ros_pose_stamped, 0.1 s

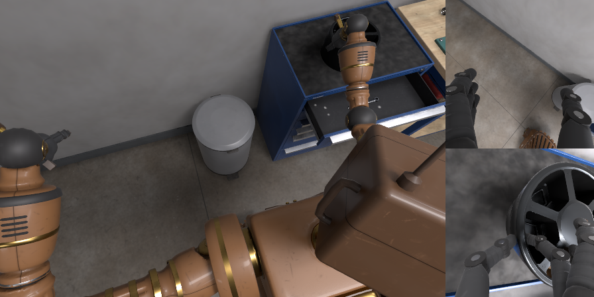R 785 -491 1087, 41 -24 -88, 12 -94 31, 8, tips 0 -13 143, 23 86 141, 0 13 146, -23 86 141. L 446 620 1386, 40 41 -82, 60 -79 -11, 126, tips 0 76 145, 23 -74 147, 0 -74 147, -23 -74 147. Camera 101 205 1975, 36 -7 -93, -27 -96 -3
right_pose: {position: {x: 0.7847, y: -0.4914, z: 1.0870}, orientation: {x: 0.965, y: 0.090, z: 0.200, w: 0.142}}
right_gripper: {position: 0.0082}
right_thumb: {thumb_x: 0.0000, thumb_y: -0.0131, thumb_z: 0.1434}
right_index: {index_x: 0.0230, index_y: 0.0862, index_z: 0.1408}
right_middle: {middle_x: 0.0000, middle_y: 0.0128, middle_z: 0.1459}
right_ring: {ring_x: -0.0230, ring_y: 0.0862, ring_z: 0.1409}
left_pose: {position: {x: 0.4463, y: 0.6205, z: 1.3863}, orientation: {x: -0.909, y: -0.290, z: -0.263, w: 0.142}}
left_gripper: {position: 0.1261}
left_thumb: {thumb_x: 0.0000, thumb_y: 0.0757, thumb_z: 0.1449}
left_index: {index_x: 0.0230, index_y: -0.0741, index_z: 0.1465}
left_middle: {middle_x: 0.0000, middle_y: -0.0741, middle_z: 0.1465}
left_ring: {ring_x: -0.0230, ring_y: -0.0741, ring_z: 0.1465}

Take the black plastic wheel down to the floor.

right_pose: {position: {x: 0.7730, y: -0.4675, z: 1.0907}, orientation: {x: 0.968, y: 0.088, z: 0.186, w: 0.145}}
right_gripper: {position: 0.0000}
right_thumb: {thumb_x: 0.0000, thumb_y: 0.0132, thumb_z: 0.1280}
right_index: {index_x: 0.0230, index_y: 0.0806, index_z: 0.1440}
right_middle: {middle_x: 0.0000, middle_y: -0.0290, middle_z: 0.1160}
right_ring: {ring_x: -0.0230, ring_y: 0.0805, ring_z: 0.1441}
left_pose: {position: {x: 0.4448, y: 0.6218, z: 1.3865}, orientation: {x: -0.909, y: -0.290, z: -0.264, w: 0.141}}
